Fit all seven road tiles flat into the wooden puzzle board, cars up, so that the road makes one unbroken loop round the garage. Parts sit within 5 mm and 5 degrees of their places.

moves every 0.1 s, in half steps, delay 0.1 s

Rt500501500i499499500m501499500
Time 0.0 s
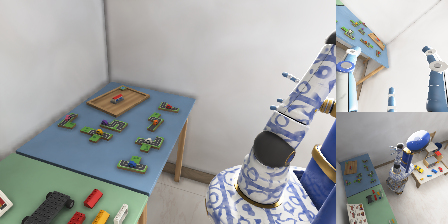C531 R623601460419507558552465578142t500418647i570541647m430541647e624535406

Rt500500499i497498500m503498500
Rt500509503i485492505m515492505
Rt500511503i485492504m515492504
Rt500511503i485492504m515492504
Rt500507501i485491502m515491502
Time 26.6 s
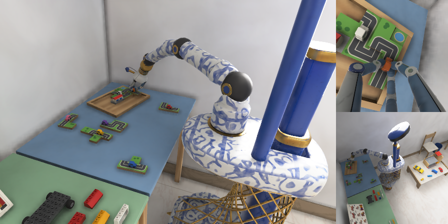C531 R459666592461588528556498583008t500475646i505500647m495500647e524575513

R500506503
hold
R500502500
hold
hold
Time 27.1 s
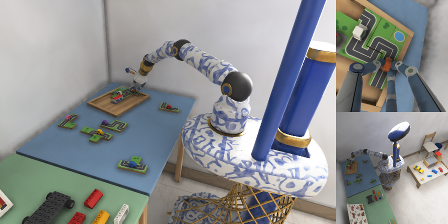C531 R459667592461588528556498583008t500475645i505500647m495500647e524577513

Rt500495499i491498494m508498494
Rt500488500i504505500m496505500
Rt500488499i504506500m496505500
Rt500486500i504506500m496505500
Rt500488501i504504500m495505500
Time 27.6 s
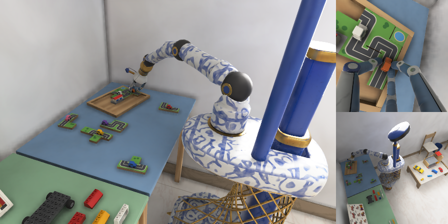C531 R459667592461588528556498583019t500465645i508503647m493503646e524577513

Rt500494501
Rt500499501m495504500
Rm492505501
Rt500501500m491505503
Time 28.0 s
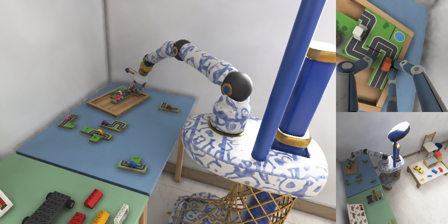C531 R459667592461588528556498583032t500455646i512507647m490507645e524577513

Rm492503504
Rm496499503
Rm500496502
R500500500m501494501
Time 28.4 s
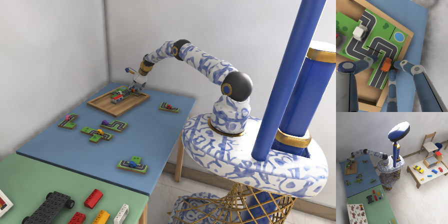C531 R459667592461588528556498583032t500456646i512507647m488508646e524577513

R500488500m502494501
R500472500m499497502
R503452497m499502501
R509442495m499504500
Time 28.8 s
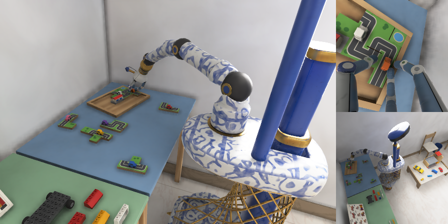C531 R459663592461588528556498583031t500456646i512507647m489502647e524572513

R523450484501496499500
R542466472503494497500t500499501
R567482455506492495500m500501500
R588494439510490491500
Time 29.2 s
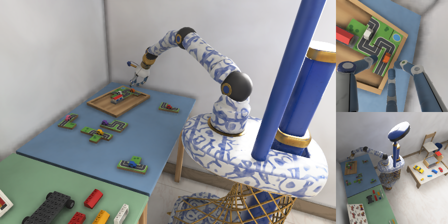C531 R465654588461588529553496584032t500455647i512507647m488506647e530556511

R599498428513488485500
R602500425515488484500
R605500428508486488500
R606502430496484493500
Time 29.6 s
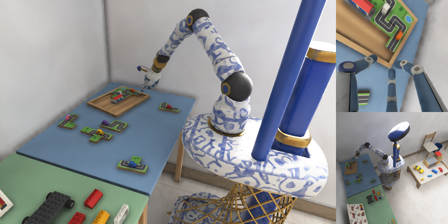C531 R486654573466587535545482587032t500455647i512507647m489506647e541538506

R608502431484480501500
R605502434478476509500
R597502441478478512500
R583508448481480512500
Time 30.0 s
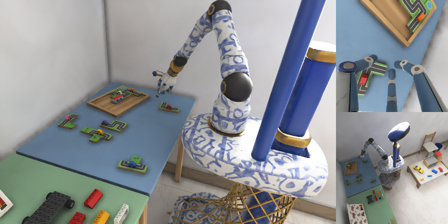C531 R508654558460589521532492594032t500455647i512507647m489506647e569533509

R557520461487486509500
R535530479494492505500
R516532491
R504526496
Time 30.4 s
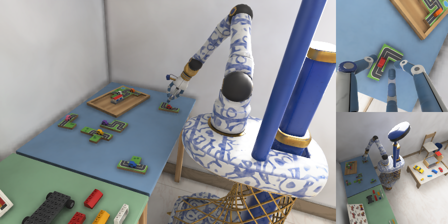C531 R518658550455588512524499597032t500455647i512507647m489506647e582538512

R501516501
R500510500
hold
R500500500
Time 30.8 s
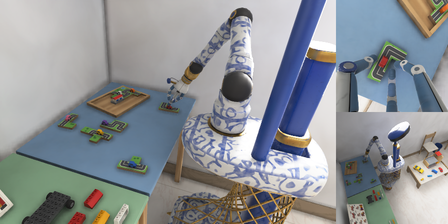C531 R518662550454588512524500597032t500455647i512507647m489506647e582540513

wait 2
R500506500t500503500i497498500m504498500
R500512500t500505500i495497500m505497500
R500520500t500505500m506497500
R499522499t500505499i495497499m505497499
